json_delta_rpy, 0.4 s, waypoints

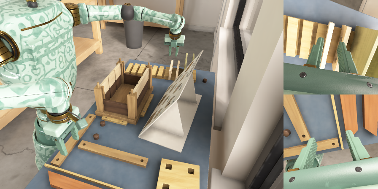R 421 -362 155, 0 -1 -100, -1 -100 1, 56. L 610 449 135, -2 22 -98, 100 9 0, 27. Base. Camera 774 -705 682, -24 76 -60, 95 30 0

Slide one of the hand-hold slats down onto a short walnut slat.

{"right": {"position": {"x": -0.2, "y": 0.1, "z": 0.0}}, "left": {"position": {"x": -1.5, "y": -2.1, "z": -71.4}, "rotation": {"roll": -0.3, "pitch": -0.3, "yaw": 0.1}}}
